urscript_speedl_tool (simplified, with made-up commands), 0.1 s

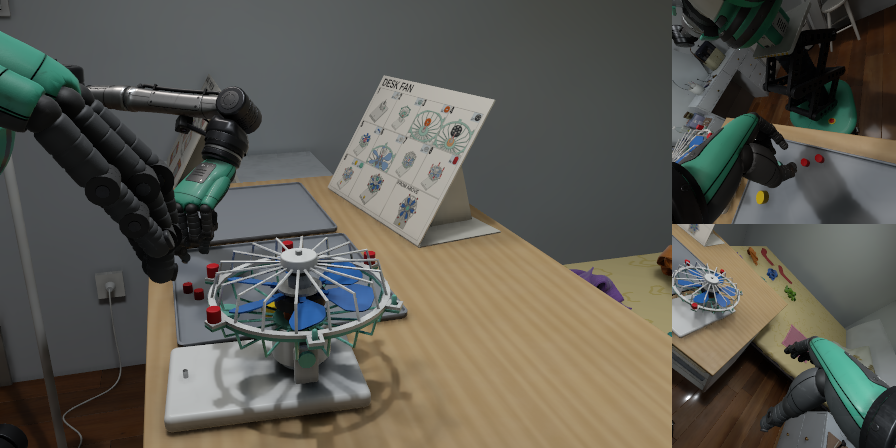R -150 120 274, 0 100 0, 92 0 40, 96, tips 15 -12 123, 21 106 124, 4 106 125, -13 107 122, -28 104 102. L -215 357 862, 0 100 0, 52 0 85, 12, tips 15 -28 125, 15 -66 125, 6 -43 74, -10 -40 66, -21 -39 60. Base. Camera 442, 0 34 94, 100 1 0

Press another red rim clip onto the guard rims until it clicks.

right: speedl(in_tool([0.000, 0.000, 0.000, 0.00, 0.00, 0.00]), a=5)
right: rq_move(0)
right: set_thumb([0.000, 0.000, 0.000])
right: set_index([0.000, 0.000, 0.000])
right: set_middle([0.000, 0.000, 0.000])
right: set_ring([0.000, 0.000, 0.000])
right: set_little([0.000, 0.000, 0.000])
left: speedl(in_tool([0.001, -0.001, 0.106, 0.00, 0.00, 0.00]), a=5)
left: rq_move(224)
left: set_thumb([0.000, 0.000, 0.000])
left: set_index([0.000, 0.000, 0.000])
left: set_middle([0.000, 0.000, 0.000])
left: set_ring([0.000, 0.000, 0.000])
left: set_little([0.000, 0.000, 0.000])
set_base([0.000, 0.000, 0.00])
